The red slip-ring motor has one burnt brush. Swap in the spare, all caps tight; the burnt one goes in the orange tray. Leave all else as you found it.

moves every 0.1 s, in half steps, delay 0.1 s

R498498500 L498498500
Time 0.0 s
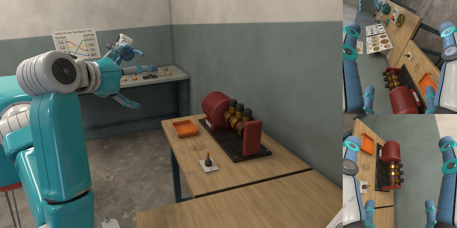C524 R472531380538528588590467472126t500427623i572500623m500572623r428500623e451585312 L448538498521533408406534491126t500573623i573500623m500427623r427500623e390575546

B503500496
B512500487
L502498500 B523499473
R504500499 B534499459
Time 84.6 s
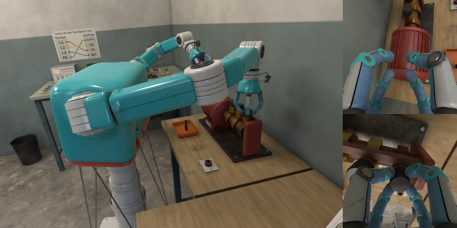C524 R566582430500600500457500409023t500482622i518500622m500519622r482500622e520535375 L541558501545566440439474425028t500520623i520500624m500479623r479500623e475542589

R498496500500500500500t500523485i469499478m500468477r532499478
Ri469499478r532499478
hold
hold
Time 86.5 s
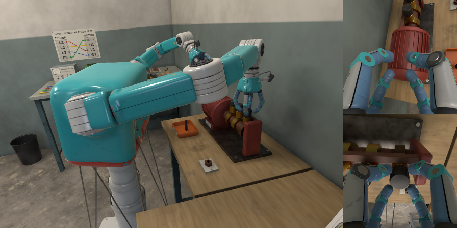C524 R566579430501600500452501412036t500476623i525500623m500525623r476500623e520533374 L541558501545566440439474425028t500520623i520500624m500479623r479500623e475542589

R471454458515500486500t500493500
R457458435524500480500
R446464419529500475500
R437468409531500473500
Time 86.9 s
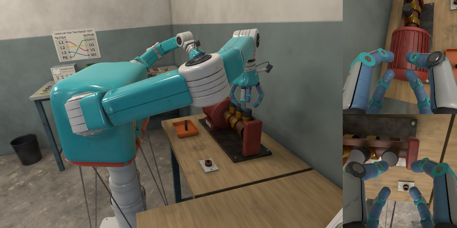C524 R560570420513598513453518414049t500469623i531500623m500531623r469500623e513530348 L541558501545566440439474425028t500520623i520500624m500479623r479500623e475542589

R432470404534498470500
R430470402536498468500
R431470400536498468500
R434472403534498472500
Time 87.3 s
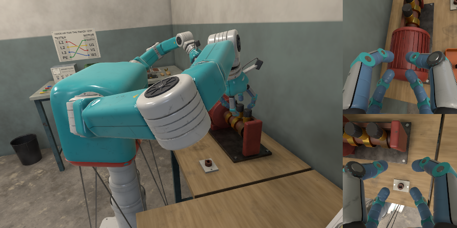C524 R546564400535586537461549422050t500468623i531500623m500532623r468500623e489534315 L541558501545566440439474425028t500520623i520500624m500479623r479500623e475542589

R439474412531498473500
R452478430524500478500
R468484454517500485500
R484490475510500492500
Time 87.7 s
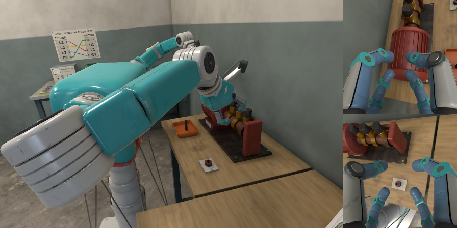C524 R535558383550568554473572435050t500468623i531500623m500532623r468500623e459532302 L541558501545566440439474425028t500520623i520500624m500479623r479500623e475542589

hold
R498498498
hold
hold
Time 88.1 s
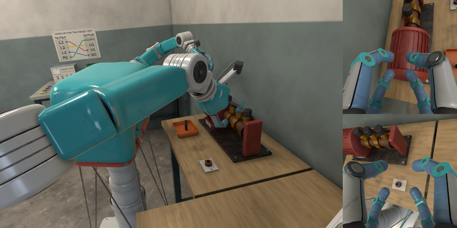C524 R534558381551566555474573437050t500468623i531500623m500532623r468500623e455531302 L541558501545566440439474425028t500520623i520500624m500479623r479500623e475542589

hold
hold
hold
hold
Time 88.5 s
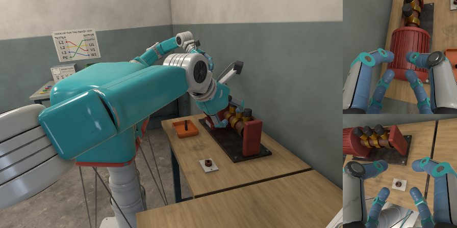C524 R534558381551566555474573437050t500468623i531500623m500532623r468500623e456531302 L541558501545566440439474425028t500520623i520500624m500479623r479500623e475542589

hold
hold
hold
hold
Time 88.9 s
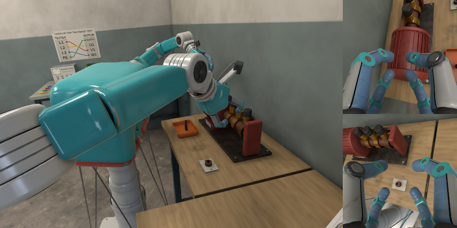C524 R534558381551566555474573437050t500468623i531500623m500532623r468500623e456531302 L541558501545566440439474425028t500520623i520500624m500479623r479500623e475542589

done
